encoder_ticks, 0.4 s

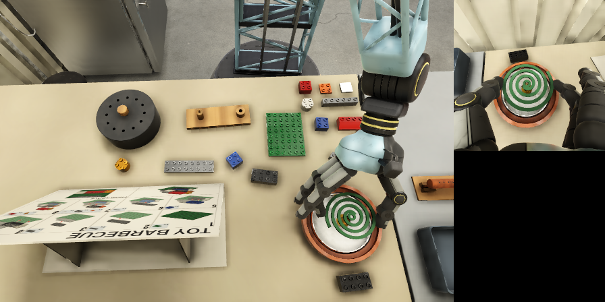R joints 12 52 36 124 40 -53 52, 751 137 87, 74 -9 -67, -10 -99 2, 97, tips 0 -63 176, 30 102 173, 0 57 178, -30 100 174. Torso joints 510. Camera 871 -89 666, -38 -7 -92, -9 100 -4
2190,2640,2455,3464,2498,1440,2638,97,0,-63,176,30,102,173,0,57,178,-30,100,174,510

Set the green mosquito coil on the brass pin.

2188,2654,2450,3458,2488,1434,2642,82,0,-57,176,30,101,174,0,48,178,-30,100,174,510
